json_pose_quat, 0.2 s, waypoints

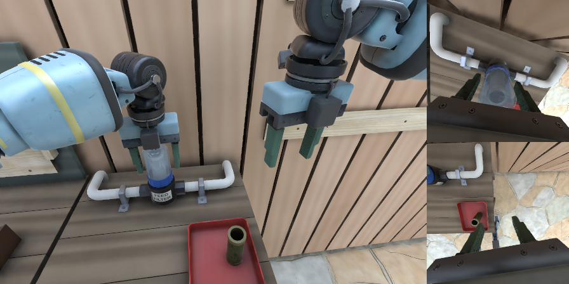R 445 -233 974, 0 0 -100, 0 -100 0, 60. L 612 -21 871, 0 0 -100, -12 -99 0, 73. Base. Camera 239 -29 1182, 77 -26 -58, -32 -95 0
{"right": {"position": [0.445, -0.233, 0.974], "rotation": [0.002, -1.000, 0.001, -0.001], "gripper": 0.060}, "left": {"position": [0.612, -0.021, 0.871], "rotation": [0.001, 0.998, -0.059, 0.001], "gripper": 0.073}, "base": [0.000, 0.000, 0.000]}

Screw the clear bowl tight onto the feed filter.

{"right": {"position": [0.446, -0.233, 0.973], "rotation": [0.002, -1.000, 0.001, 0.000]}, "left": {"position": [0.612, -0.020, 0.871], "rotation": [0.001, 0.999, -0.033, 0.002]}, "base": [0.000, 0.000, 0.001]}
